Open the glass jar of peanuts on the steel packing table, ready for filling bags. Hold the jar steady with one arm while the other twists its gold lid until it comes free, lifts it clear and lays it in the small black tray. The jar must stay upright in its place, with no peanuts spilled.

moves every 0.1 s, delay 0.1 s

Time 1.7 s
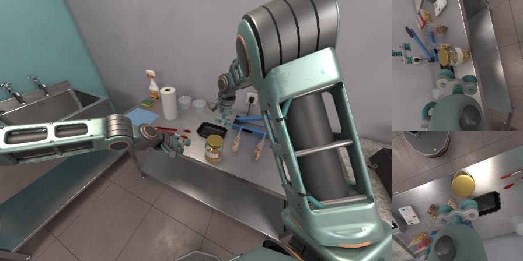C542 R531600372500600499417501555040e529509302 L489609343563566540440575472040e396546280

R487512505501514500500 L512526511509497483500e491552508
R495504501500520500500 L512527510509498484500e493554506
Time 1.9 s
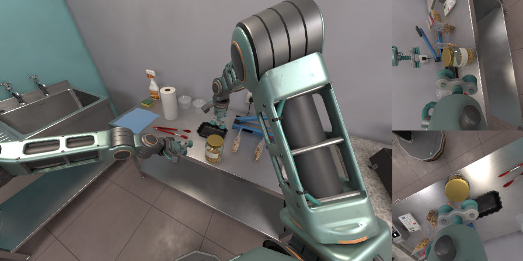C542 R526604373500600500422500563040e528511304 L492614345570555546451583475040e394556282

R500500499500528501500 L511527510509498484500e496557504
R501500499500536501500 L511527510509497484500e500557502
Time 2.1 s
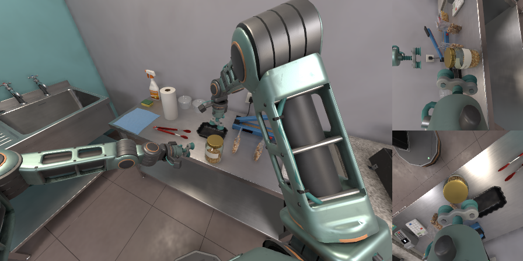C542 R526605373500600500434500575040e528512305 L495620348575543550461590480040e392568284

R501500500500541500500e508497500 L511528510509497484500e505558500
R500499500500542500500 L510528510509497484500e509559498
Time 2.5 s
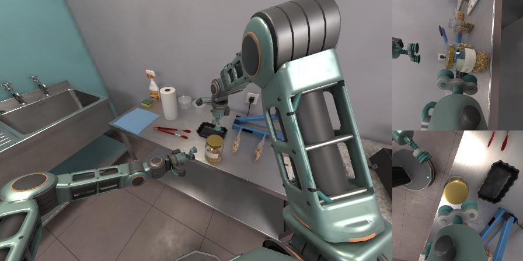C542 R526605373500600500489500599040e533510305 L499632352580518557484598491040e394592284

R500500500500537500500 L509527507507498488500
R500500500500529500500 L508525506504499493500
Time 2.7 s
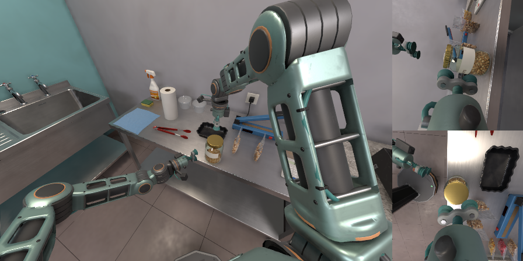C542 R526605373500600500526500597040e536509306 L501639355580504560497600498040e400608283

R500500500500518500500 L505517504502499497500
L502507501
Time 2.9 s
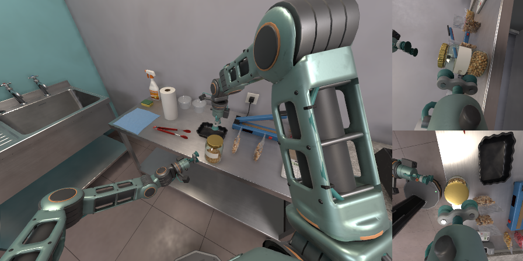C542 R526605373500600500540500592040e538509306 L502644356580501560500600500040e403613282

R500499499500501500500
hold
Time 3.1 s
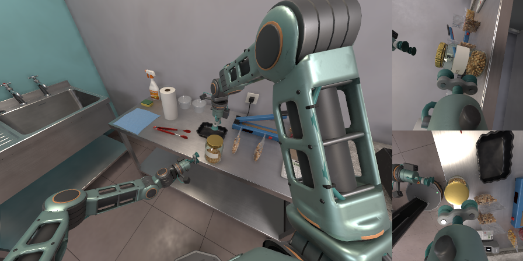C542 R526605373500600500541500591040e538509306 L503644356580500560500600500040e403613283

hold
R500505500500503500500 L505499503
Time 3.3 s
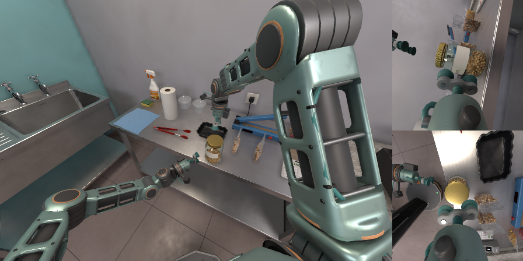C542 R526605373500600500541500591040e538509306 L503644356580500560500600500040e403613283

R500513499500507500500 L511498506500499500500
R500522498500511500500 L517496509500498500500
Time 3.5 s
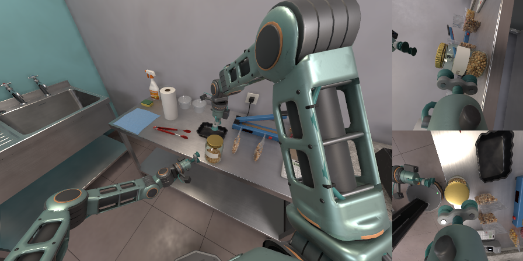C542 R526606373500600500544500590040e538509306 L504644357580500560500600500040e404613283

R501528497500515500500 L521496511500497500500
R501532498500517500500e498512513 L520496511
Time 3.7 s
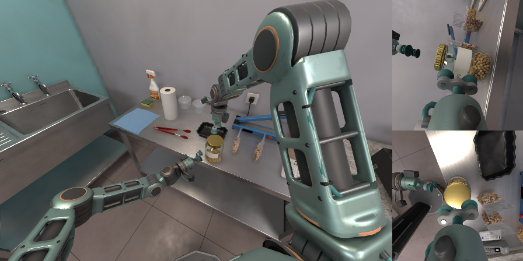C542 R526612373500600500552500585040e538511308 L508643359579500562500600500040e408613285

R500533498500518500500e498514514 L516497509500498500500
R500530498501515500500e499513513 L511498508
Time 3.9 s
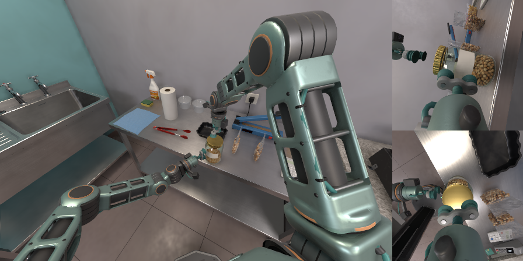C542 R526619372500600500563500578040e538513311 L512642361578500563500600500040e412614286

R500524499501509500500e499512511 L508499506
R499518499500504500500e499510508 L507500504
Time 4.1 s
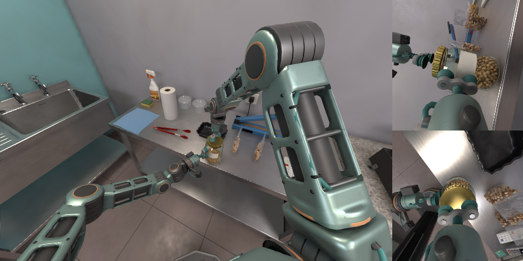C542 R526626372500600500571500570040e537517315 L515642363577500564500600500040e416614287

R500514499500502500460e499508507 L506500504
R500509500e499505504 L505499504
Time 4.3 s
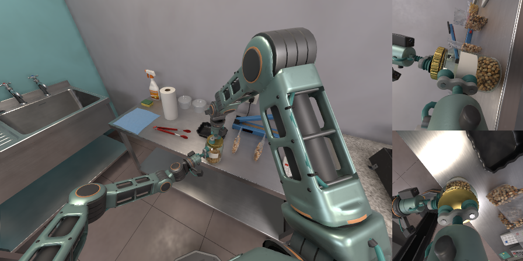C542 R526629372500600500572500569040e537518316 L516642364577500564500600500040e417614288

Re499502502 L505499504
L504500503
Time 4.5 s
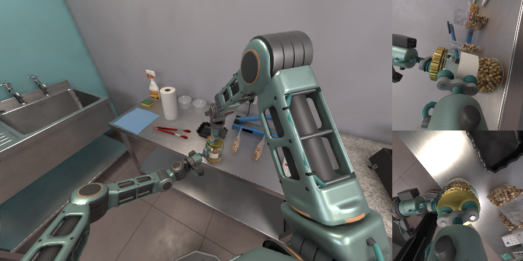C542 R526630372500600500573500569000e537519317 L517641365577500564500600500040e418614288

hold
hold
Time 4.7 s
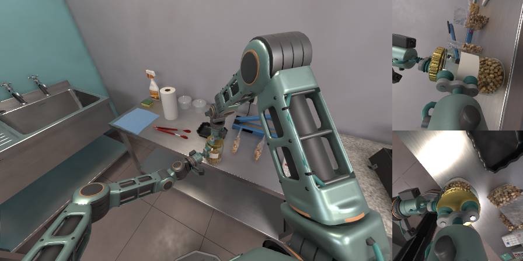C542 R526631372500600500573500569000e537520317 L517642366577500564500600500040e419614289

L501500500500500500460
hold
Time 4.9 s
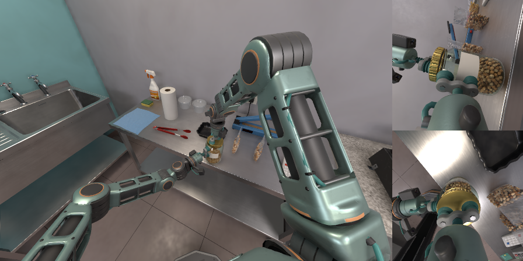C542 R526631372500600500572500569000e537520317 L517642365577500564500600500040e419614289

hold
hold
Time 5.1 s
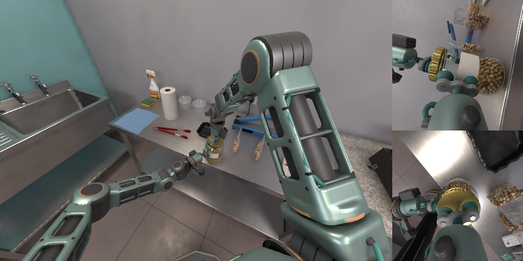C542 R526631372500600500572500569000e537520317 L517642365577500564500600500000e419614289

hold
hold
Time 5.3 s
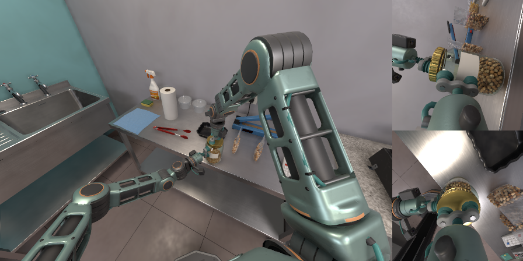C542 R526630372500600500572500569000e537520317 L517642365577501564499600500000e419614289

hold
hold
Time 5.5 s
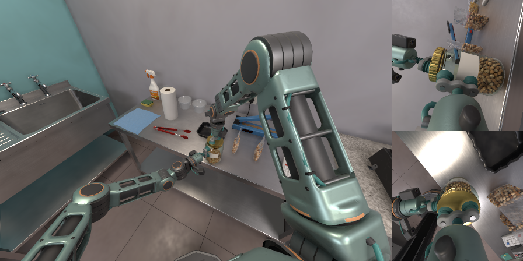C542 R526630372500600500572500569000e537520317 L517642365577501564499600500000e419614289

hold
hold
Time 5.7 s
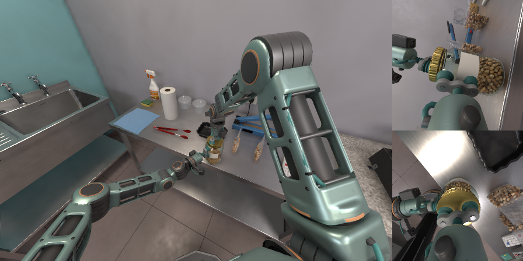C542 R526630372500600500572500569000e537520317 L517642365577501564499600500000e419614289

R500504500 L505500504
R500508500500499500500 L507500507
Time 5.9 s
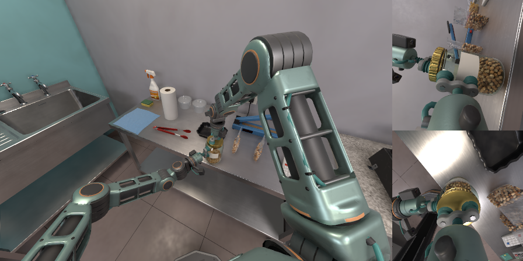C542 R526630372500600500572500569000e537520317 L518642366577501564499600500000e419614289

R499509499500497500500 L506500509
R499509499500494500500 L505500511
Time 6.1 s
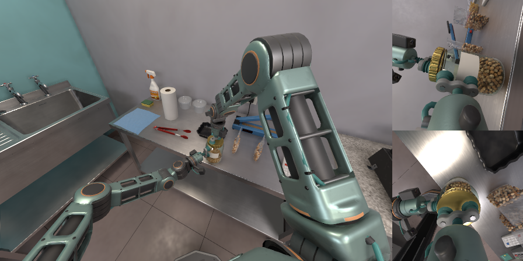C542 R527631373500600500572500569000e538520319 L518642367577501564499600500000e420614290

R498509499500490500500 L503500512
R498509497499488500500 L501500512
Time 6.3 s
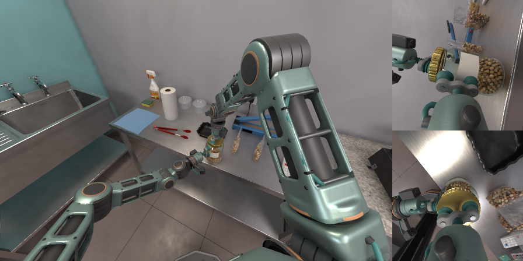C542 R527631374500600501570499572000e537521319 L518642367577501564499600500000e421614290

R498509495499485500500 L501500511500501499500
R499509494499482500500
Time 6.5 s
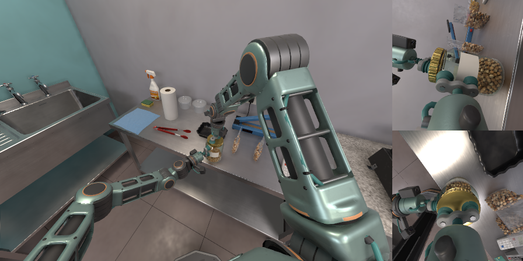C542 R526631374500600501566499575000e537521319 L518642368577501564499600500000e421614290

R499508495499480500500
R499506495499478500500 L501500508
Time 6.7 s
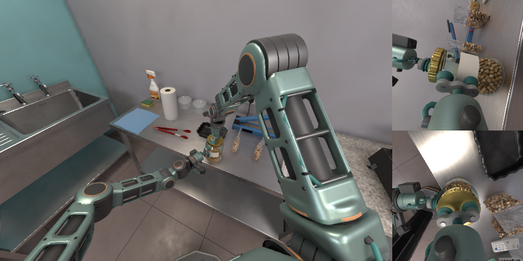C542 R526631374500600501558499581000e536521319 L518642368576500564499600501000e421615290

R499504495499477500500 L501500506
R499502495499476500500 L501500503
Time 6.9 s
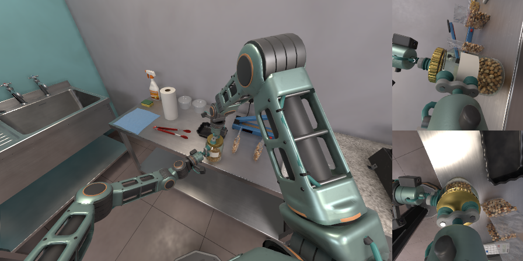C542 R526631373500600501543499590000e535521317 L518642367577500564499600501000e421614289

R499502496499471500500e487501496 L501500500
R499502496500464500500 L501500498
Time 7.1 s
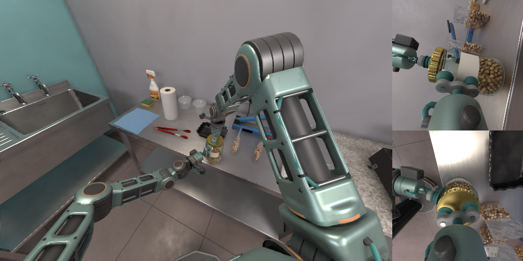C542 R526630372500600500524500597000e532521316 L518642367577500564499600500000e420614289

R499502497500457500500 L500500498
R499502499500451500500 L500500498
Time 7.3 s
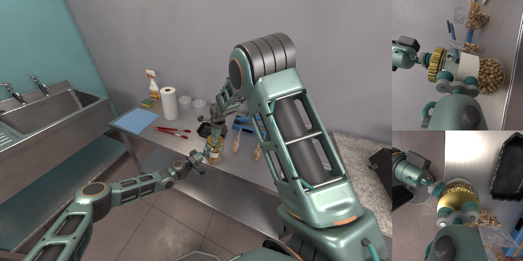C542 R526630372500600500494500600000e530521316 L518642366577500564499600500000e420614289

R499502500501448500500
R499502500501447500500
